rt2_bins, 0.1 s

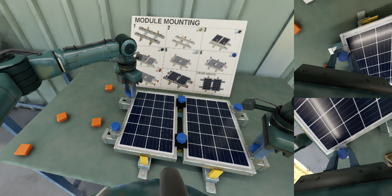R 349 -286 123, -2 -1 -100, 94 -35 -1, 30. L 546 151 121, 0 0 -100, -56 -83 0, 32. Base. Head 8 43. Camera 112 12 509, 72 11 -68, 15 -99 0

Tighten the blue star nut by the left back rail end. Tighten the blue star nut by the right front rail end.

0 128 129 128 128 128 171 161 128 128 128 128 128 170 159 128 128 128 128 128
